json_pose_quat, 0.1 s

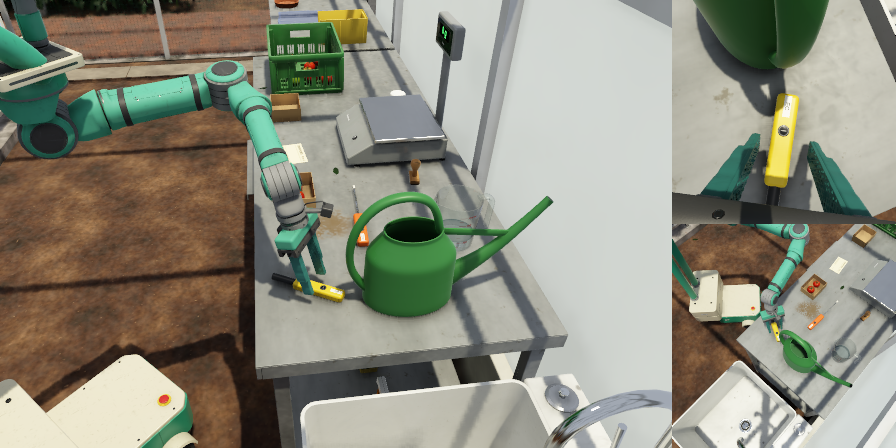R 277 -627 944, 7 -24 -97, -96 -27 0, 62. Camera -404 -1224 1826, 62 48 -62, 61 -79 0
{"arm": {"position": [0.277, -0.627, 0.944], "rotation": [0.074, 0.792, -0.598, 0.100], "gripper": 0.062}}

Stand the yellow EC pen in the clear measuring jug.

{"arm": {"position": [0.281, -0.628, 0.926], "rotation": [0.075, 0.788, -0.601, 0.106]}}
